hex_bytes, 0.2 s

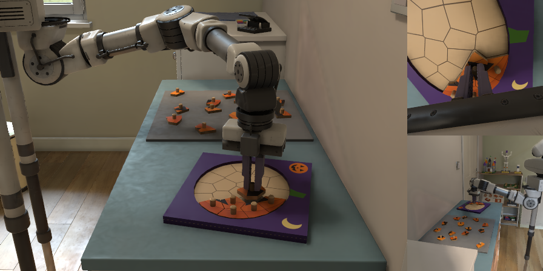R 90 402 729, 0 100 0, 95 0 -32, 10. Base. Camera 1229, 0 38 92, 100 1 0

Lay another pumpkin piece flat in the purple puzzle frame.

7FC7F581C800800800FFF800800800
